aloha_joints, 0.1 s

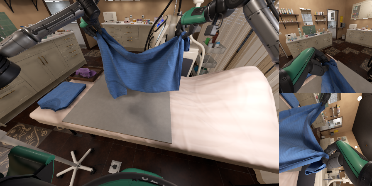R joints 82 29 -47 80 67 -62 -37, 658 -82 1293, 64 -1 -77, 32 91 26, 2, tips 17 42 122, 21 59 126, 4 59 125, -12 55 122, -28 56 109. L joints 99 53 -77 87 34 -85 107, 656 370 1296, 64 1 -77, -32 -91 -27, 2, tips 14 -41 123, 21 -57 125, 4 -59 125, -12 -55 122, -28 -56 109. Torso joints 349. Base. Head 12 42. Camera 97 17 1411, 70 15 -69, 21 -98 -1
[1.728, 0.922, -1.348, 1.526, 0.592, -1.475, 1.862, 0.03, 0.014, -0.041, 0.123, 0.021, -0.057, 0.125, 0.004, -0.059, 0.125, -0.012, -0.055, 0.122, -0.028, -0.056, 0.109, 1.423, 0.502, -0.813, 1.394, 1.170, -1.085, -0.650, 0.02, 0.017, 0.042, 0.122, 0.021, 0.059, 0.126, 0.004, 0.059, 0.125, -0.012, 0.055, 0.122, -0.028, 0.056, 0.109, 0.349, 0.000, 0.000, 0.000, 0.209, 0.732]

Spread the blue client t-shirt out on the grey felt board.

[1.647, 0.904, -1.273, 1.512, 0.548, -1.479, 1.842, 0.00, 0.017, -0.049, 0.120, 0.021, -0.051, 0.122, 0.004, -0.057, 0.124, -0.012, -0.055, 0.121, -0.028, -0.056, 0.109, 1.388, 0.485, -0.794, 1.379, 1.153, -1.083, -0.669, 0.00, 0.017, 0.050, 0.119, 0.021, 0.052, 0.123, 0.004, 0.057, 0.124, -0.012, 0.055, 0.122, -0.028, 0.056, 0.109, 0.375, 0.000, 0.000, 0.000, 0.212, 0.729]
